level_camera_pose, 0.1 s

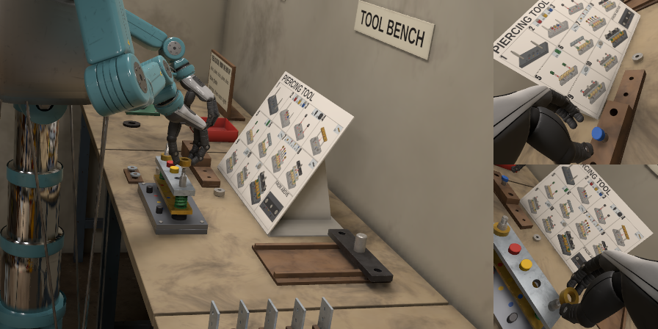R -76 530 1638, -1 100 0, 85 0 52, 23, tips 15 28 124, 24 66 125, 7 66 125. L -70 579 2133, 0 100 0, -97 1 23, 34, tips 15 -22 124, 24 -71 125, 7 -71 126. Base. Camera 1520, 4 31 95, 99 -12 0
R481632659499600500585500552023t500500500i500500500m500500500 L482645783500600500403501523034t500500500i500500500m500500500 B500500500

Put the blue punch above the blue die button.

R481633659500600500585500552008t501512497i499494498m500494498 L482645783500600500403500523034t500501500
